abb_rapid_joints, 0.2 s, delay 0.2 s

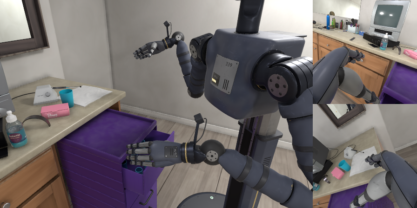R joints -15 26 91 134 77 -95 62, 271 -523 472, 80 42 -43, 43 -90 -9, 96, tips 15 -12 123, 21 106 124, 4 106 125, -13 107 122, -28 104 102. L joints -9 33 -27 134 4 -31 71, 429 54 294, 35 -77 -54, -91 -15 -38, 96, tips 15 12 123, 21 -106 124, 4 -106 125, -13 -107 122, -28 -104 102. Torso joints 735. Camera 577 597 738, -29 -85 -44, -94 33 0
T_ROB_R: MoveAbsJ [-15.3,26.2,91.2,133.7,77.0,-94.5,61.6], vmax, fine, tool0;
T_ROB_R: g_MoveTo 96.0;
T_ROB_R: Set_thumb [14.9,-12.0,123.1];
T_ROB_R: Set_index [21.1,105.6,124.2];
T_ROB_R: Set_middle [3.9,106.3,125.3];
T_ROB_R: Set_ring [-12.6,106.7,121.6];
T_ROB_R: Set_little [-28.1,104.3,102.2];
T_ROB_L: MoveAbsJ [-9.2,32.8,-27.0,134.2,3.6,-31.0,70.8], vmax, fine, tool0;
T_ROB_L: g_MoveTo 96.0;
T_ROB_L: Set_thumb [15.1,12.0,123.1];
T_ROB_L: Set_index [21.1,-105.6,124.2];
T_ROB_L: Set_middle [4.0,-106.2,125.3];
T_ROB_L: Set_ring [-12.5,-106.9,121.5];
T_ROB_L: Set_little [-28.1,-104.4,102.2];
Set_torso [735.2];

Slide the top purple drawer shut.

T_ROB_L: MoveAbsJ [-23.7,36.1,-28.4,132.6,-11.0,-14.9,62.1], vmax, fine, tool0;
